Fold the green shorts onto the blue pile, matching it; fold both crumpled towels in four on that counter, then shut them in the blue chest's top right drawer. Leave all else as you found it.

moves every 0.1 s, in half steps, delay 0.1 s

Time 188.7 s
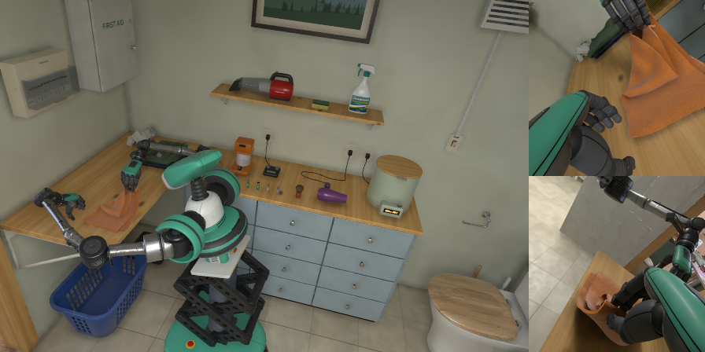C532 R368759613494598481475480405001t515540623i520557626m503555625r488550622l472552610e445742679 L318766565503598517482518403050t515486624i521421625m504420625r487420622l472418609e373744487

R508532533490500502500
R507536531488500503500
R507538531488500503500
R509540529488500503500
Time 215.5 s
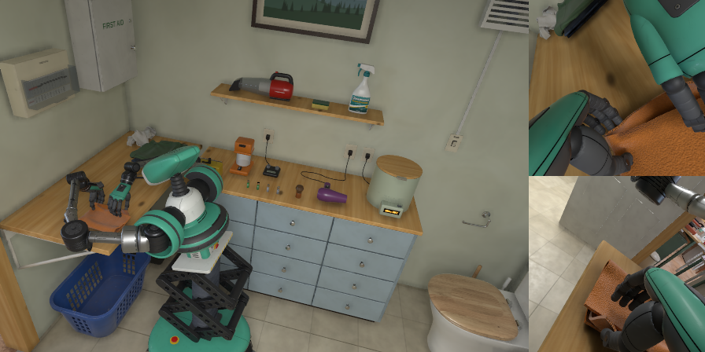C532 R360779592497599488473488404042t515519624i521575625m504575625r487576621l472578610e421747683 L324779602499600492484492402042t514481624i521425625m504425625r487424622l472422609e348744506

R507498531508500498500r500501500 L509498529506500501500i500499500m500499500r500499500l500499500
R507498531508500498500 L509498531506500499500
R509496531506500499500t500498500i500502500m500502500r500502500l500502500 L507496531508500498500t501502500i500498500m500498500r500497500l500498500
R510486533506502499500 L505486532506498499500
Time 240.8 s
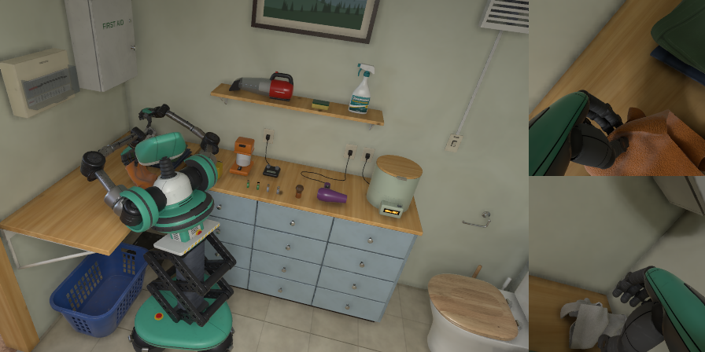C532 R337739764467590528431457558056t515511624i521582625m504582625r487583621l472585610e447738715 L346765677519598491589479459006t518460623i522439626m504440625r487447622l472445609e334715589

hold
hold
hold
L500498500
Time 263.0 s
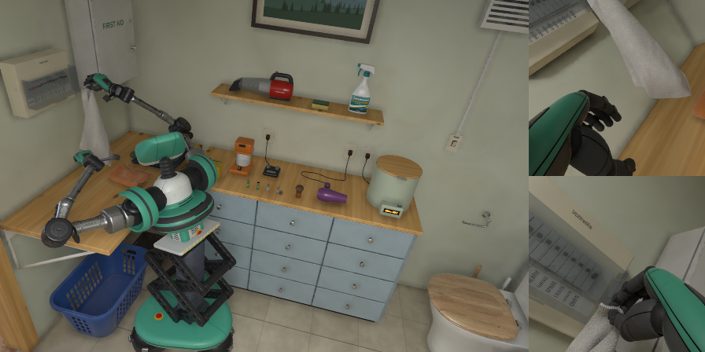C532 R299658678417547531456412516000t517546621i520558626m504554624r488551622l472553609e409709694 L316731612468587539555550433055t515488624i521418625m504418625r487418622l472416609e335735498

hold
hold
hold
hold
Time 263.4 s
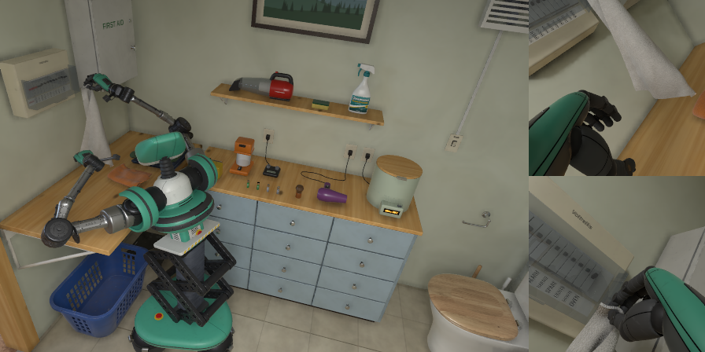C532 R299658678417547531456412516000t517546621i520558626m504554624r488551622l472553609e409709694 L316731612468587539555550433055t515488624i521418625m504418625r487418622l472416609e335735498

hold
hold
hold
hold
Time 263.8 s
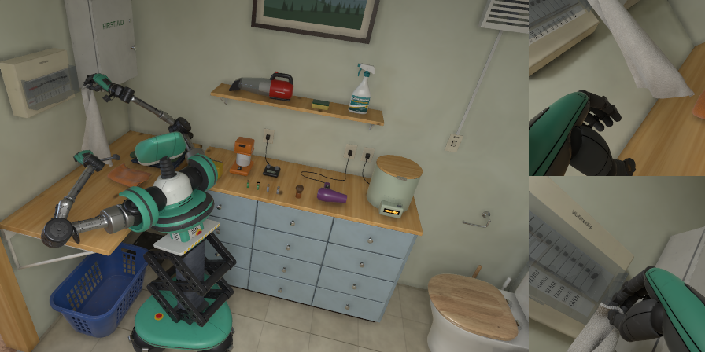C532 R299658678417547531456412516000t517546621i520558626m504554624r488551622l472553609e409709694 L316731612468587539555550433055t515488624i521418625m504418625r487418622l472416609e335735498

hold
hold
hold
hold
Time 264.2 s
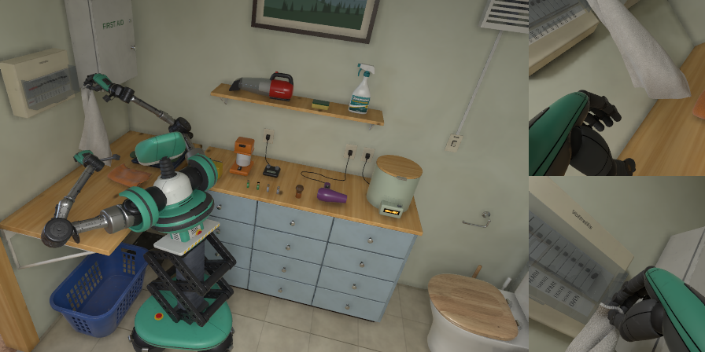C532 R299658678417547531456412516000t517546621i520558626m504554624r488551622l472553609e409709694 L316731612468587539555550433055t515488624i521418625m504418625r487418622l472416609e335735498

hold
hold
hold
hold
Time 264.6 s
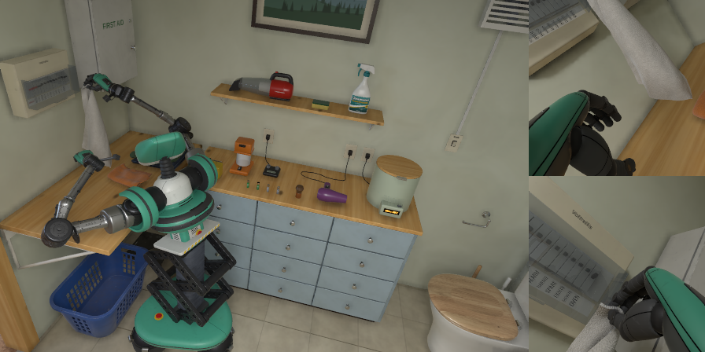C532 R299658678417547531456412516000t517546621i520558626m504554624r488551622l472553609e409709694 L316731612468587539555550433055t515488624i521418625m504418625r487418622l472416609e335735498

hold
hold
hold
hold
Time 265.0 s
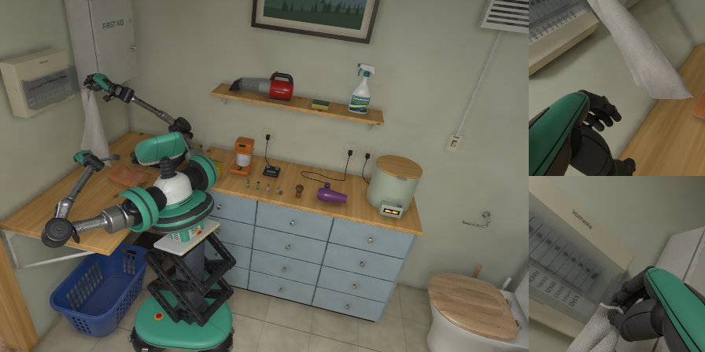C532 R299658678417547531456412516000t517546621i520558626m504554624r488551622l472553609e409709694 L316731612468587539555550433055t515488624i521418625m504418625r487418622l472416609e335735498

hold
hold
hold
hold
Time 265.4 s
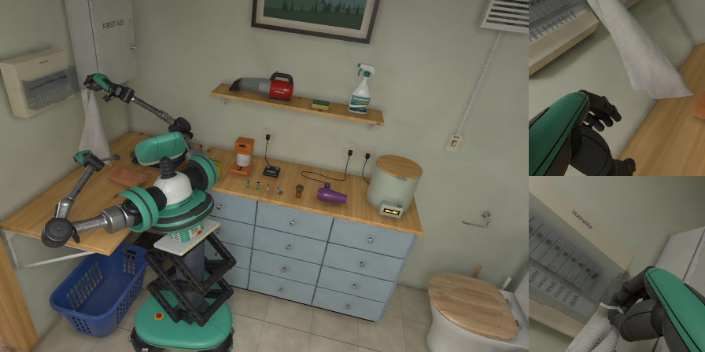C532 R299658678417547531456412516000t517546621i520558626m504554624r488551622l472553609e409709694 L316731612468587539555550433055t515488624i521418625m504418625r487418622l472416609e335735498

hold
hold
hold
hold
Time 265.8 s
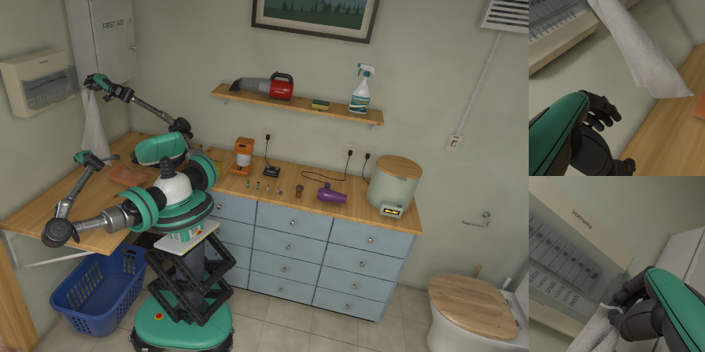C532 R299658678417547531456412516000t517546621i520558626m504554624r488551622l472553609e409709694 L316731612468587539555550433055t515488624i521418625m504418625r487418622l472416609e335735498

hold
hold
hold
hold
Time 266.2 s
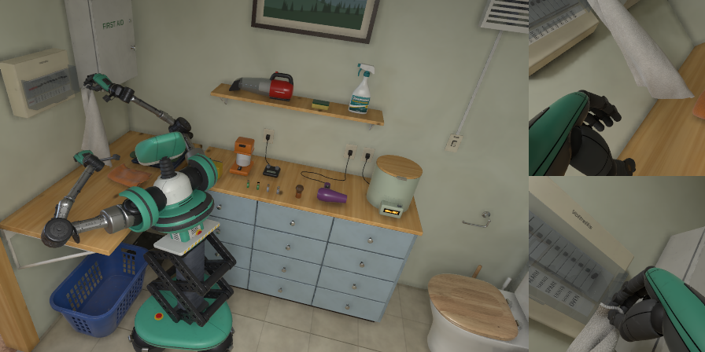C532 R299658678417547531456412516000t517546621i520558626m504554624r488551622l472553609e409709694 L316731612468587539555550433055t515488624i521418625m504418625r487418622l472416609e335735498

B499500501
B494502511
B486505528
B477508545
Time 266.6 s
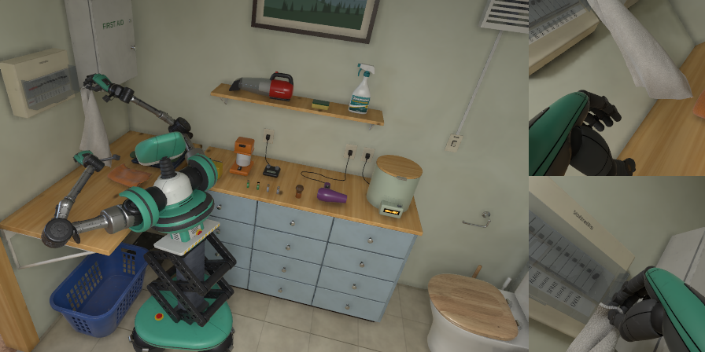C532 R297658672416547528455412515000t517546621i520558626m504554624r488551622l472553609e406709691 L317732606467587537558549435055t515488624i521418625m504418625r487418622l472416609e341735492

B471510556
B468511561
B469511559
B474509550
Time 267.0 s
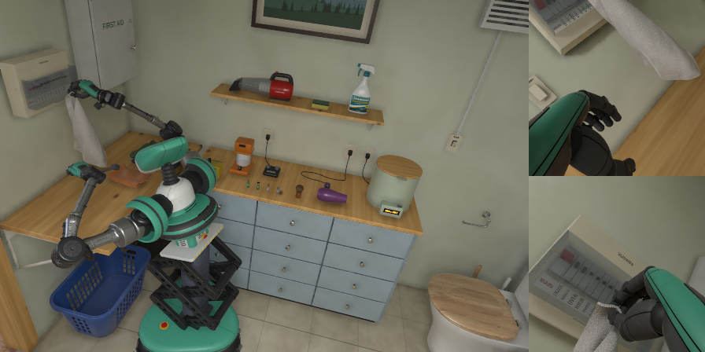C532 R294657633412547513454412506000t517546621i520558626m504554624r488551622l472553609e397709673 L325731572461586531568550447055t515488624i521418625m504418625r487418622l472416609e368734466

B482506536
B491503518
hold
hold
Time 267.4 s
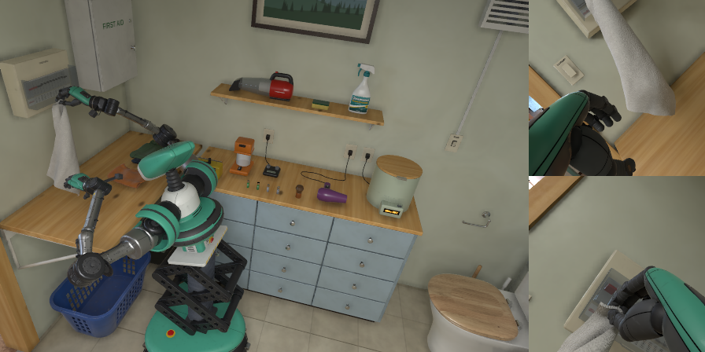C532 R295657620412546507454411503000t517546621i520558626m504554624r488551622l472553609e394709666 L329731561458586529571550452055t515488624i521418625m504418625r487418622l472416609e379735457

hold
hold
hold
hold
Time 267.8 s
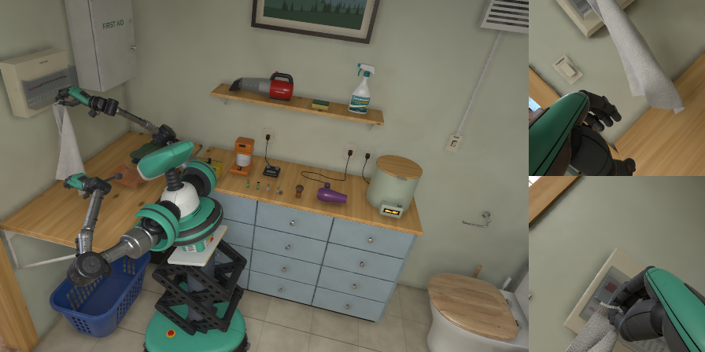C532 R294657620412547507454412504000t517546621i520558626m504554624r488551622l472553609e394709666 L329731561459587528572550451055t515488624i521418625m504418625r487418622l472416609e379734457

hold
hold
hold
hold
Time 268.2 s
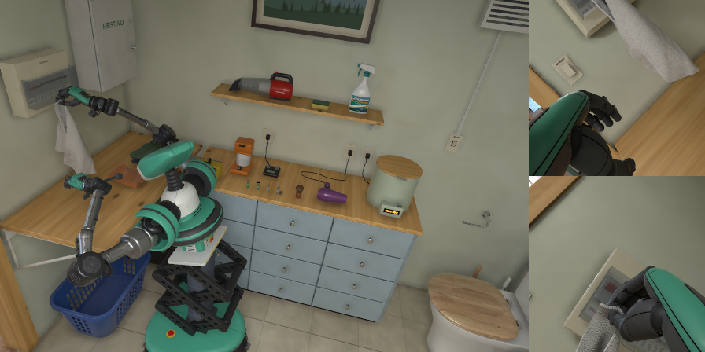C532 R294658621412547507453412504000t517546621i520558626m504554624r488551622l472553609e394709666 L328731561459587528572550451055t515488624i521418625m504418625r487418622l472416609e379735457

hold
hold
hold
hold
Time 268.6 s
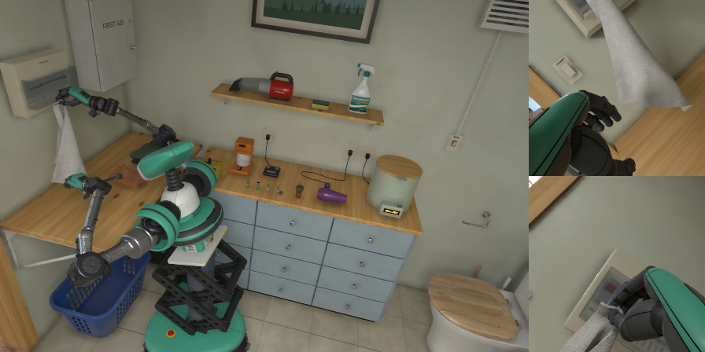C532 R294658621412547507453412504000t517546621i520558626m504554624r488551622l472553609e394709666 L329731561459587528572550451055t515488624i521418625m504418625r487418622l472416609e379735457

hold
hold
hold
hold
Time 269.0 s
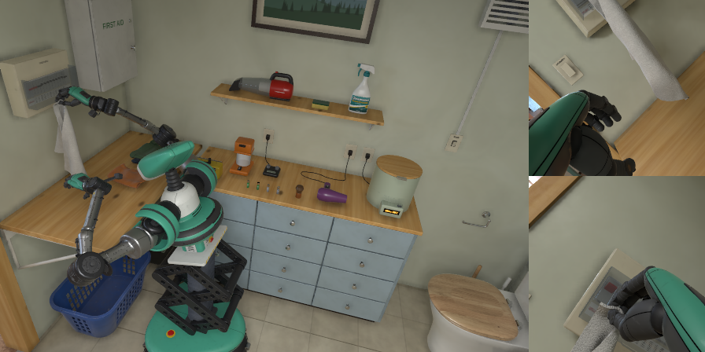C532 R294658621412547507453412504000t517546621i520558626m504554624r488551622l472553609e394709666 L329731561459587528572550451055t515488624i521418625m504418625r487418622l472416609e379735457

hold
hold
hold
hold
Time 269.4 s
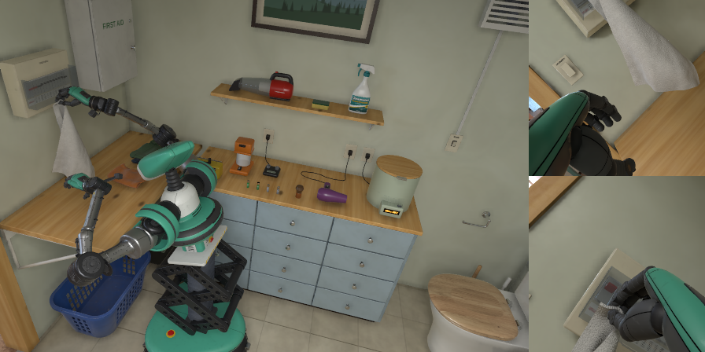C532 R294658621412547507453412504000t517546621i520558626m504554624r488551622l472553609e394709666 L329731561459587528572550451055t515488624i521418625m504418625r487418622l472416609e379735457

hold
hold
hold
hold
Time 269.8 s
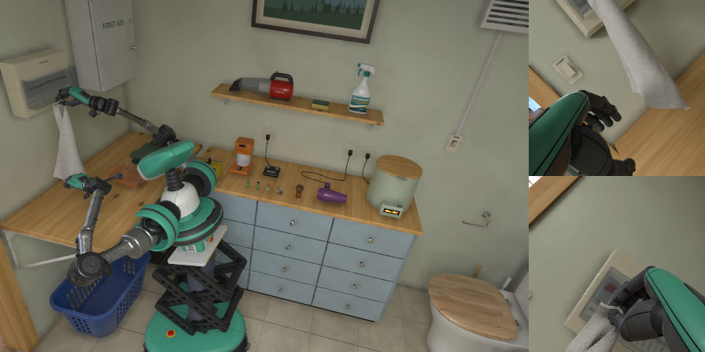C532 R294658621412547507453412504000t517546621i520558626m504554624r488551622l472553609e394709666 L329731561459587528572550451055t515488624i521418625m504418625r487418622l472416609e379735457

hold
hold
hold
hold
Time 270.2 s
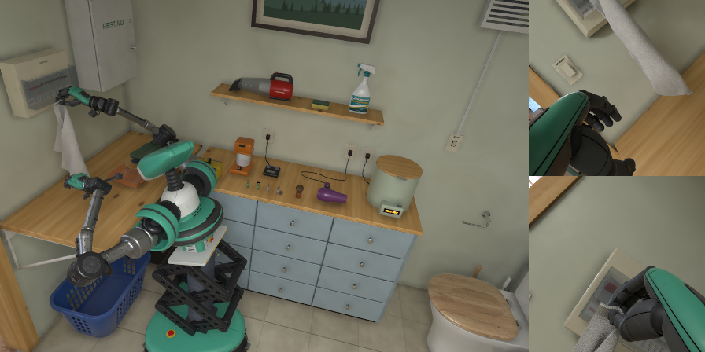C532 R294658621412547507453412504000t517546621i520558626m504554624r488551622l472553609e394709666 L329731561459587528572550451055t515488624i521418625m504418625r487418622l472416609e379735457

hold
hold
hold
hold
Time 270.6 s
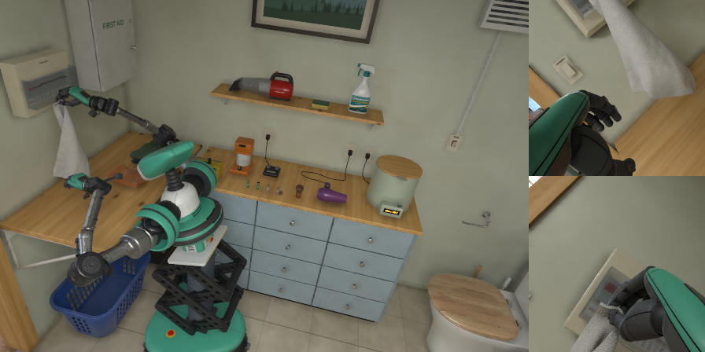C532 R294658621412547507453412504000t517546621i520558626m504554624r488551622l472553609e394709666 L329731561459587528572550451055t515488624i521418625m504418625r487418622l472416609e379735457

hold
hold
hold
hold
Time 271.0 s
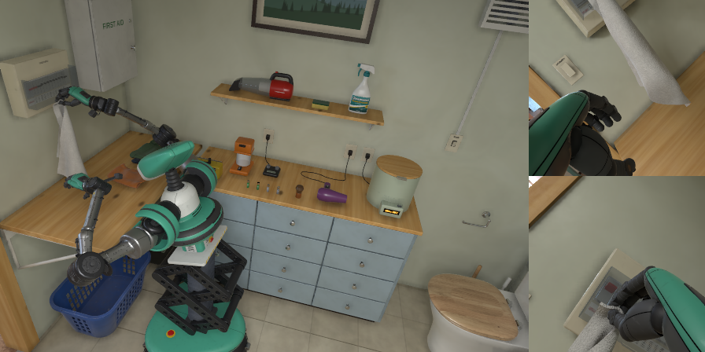C532 R294658621412547507453412504000t517546621i520558626m504554624r488551622l472553609e394709666 L329731561459587528572550451055t515488624i521418625m504418625r487418622l472416609e379735457

hold
hold
hold
hold
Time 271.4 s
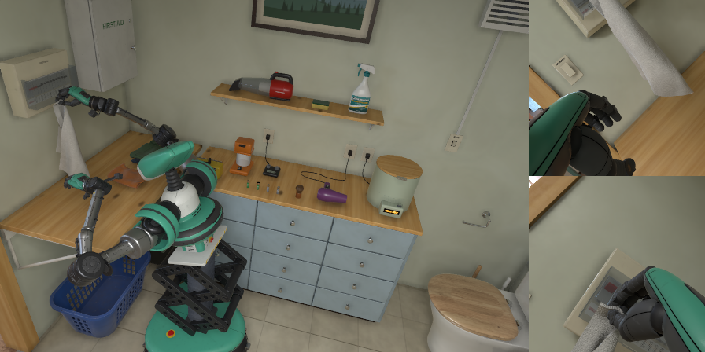C532 R294658621412547507453412504000t517546621i520558626m504554624r488551622l472553609e394709666 L329731561459587528572550451055t515488624i521418625m504418625r487418622l472416609e379735457

hold
hold
hold
hold
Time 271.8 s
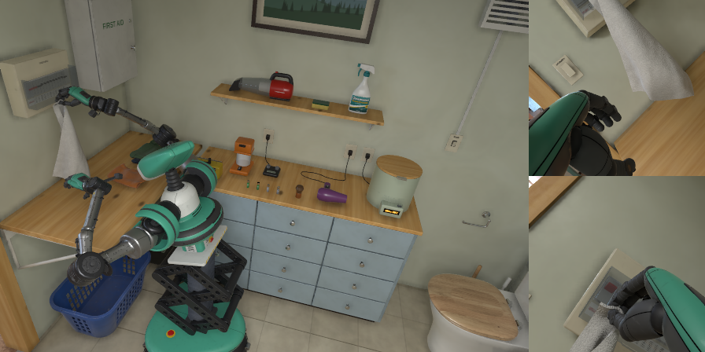C532 R294658621412547507453412504000t517546621i520558626m504554624r488551622l472553609e394709666 L329731561459587528572550451055t515488624i521418625m504418625r487418622l472416609e379735457

hold
hold
hold
hold
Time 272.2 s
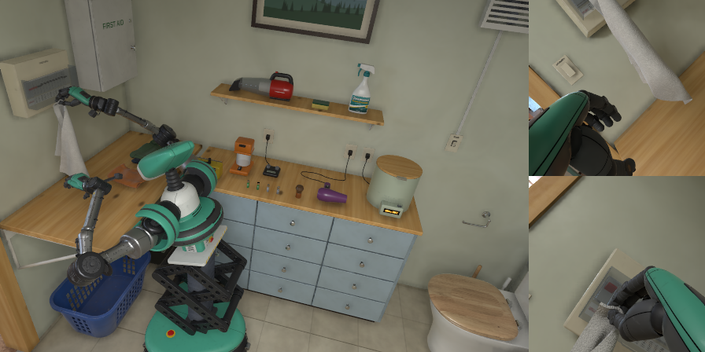C532 R294658621412547507453412504000t517546621i520558626m504554624r488551622l472553609e394709666 L329731561459587528572550451055t515488624i521418625m504418625r487418622l472416609e379735457

hold
hold
hold
hold
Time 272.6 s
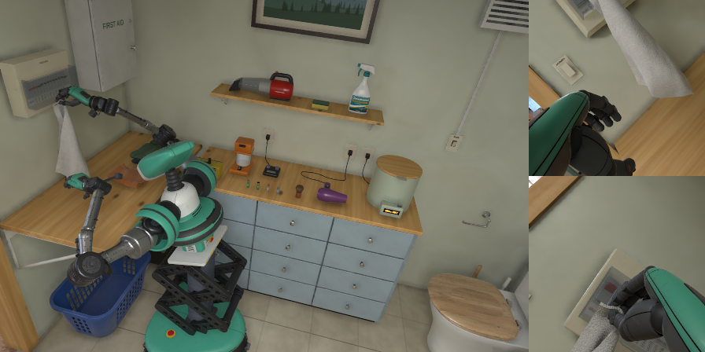C532 R294658621412547507453412504000t517546621i520558626m504554624r488551622l472553609e394709666 L329731561459587528572550451055t515488624i521418625m504418625r487418622l472416609e379735457

hold
hold
hold
hold
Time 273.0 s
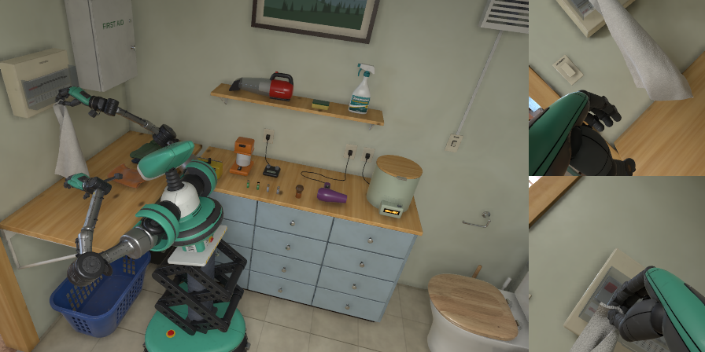C532 R294658621412547507453412504000t517546621i520558626m504554624r488551622l472553609e394709666 L329731561459587528572550451055t515488624i521418625m504418625r487418622l472416609e379735457

hold
hold
hold
hold
